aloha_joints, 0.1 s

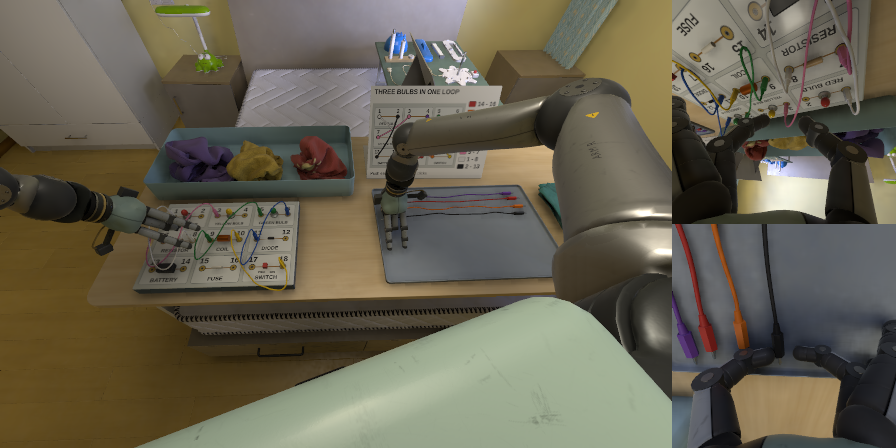R joints 91 45 -124 86 -57 3 -40, 544 -337 7, 0 0 -100, -99 15 0, 18, tips 0 -19 129, 23 102 129, 0 17 131, -23 101 131. L joints 102 55 -120 95 -39 12 -5, 631 256 149, 31 -41 -86, 75 66 -4, 33, tips 0 26 145, 23 -102 129, 0 -24 146, -23 -101 131. Torso joints 766. Base. Head -19 54. Camera 125 -23 683, 55 -19 -81, -32 -95 0
[1.783, 0.958, -2.094, 1.651, -0.680, 0.205, -0.084, 0.26, 0.000, 0.026, 0.145, 0.023, -0.102, 0.129, 0.000, -0.024, 0.146, -0.023, -0.101, 0.131, 1.590, 0.787, -2.156, 1.502, -0.993, 0.050, -0.697, 0.15, 0.000, -0.019, 0.129, 0.023, 0.102, 0.129, 0.000, 0.017, 0.131, -0.023, 0.101, 0.131, 0.766, 0.000, 0.000, 0.000, -0.323, 0.944]

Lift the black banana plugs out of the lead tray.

[1.784, 0.961, -2.095, 1.653, -0.681, 0.205, -0.085, 0.26, 0.000, 0.026, 0.145, 0.023, -0.103, 0.129, 0.000, -0.024, 0.146, -0.023, -0.103, 0.129, 1.590, 0.787, -2.156, 1.502, -0.993, 0.050, -0.696, 0.15, 0.000, -0.019, 0.129, 0.023, 0.102, 0.130, 0.000, 0.016, 0.130, -0.023, 0.103, 0.129, 0.766, 0.000, 0.000, 0.000, -0.321, 0.944]
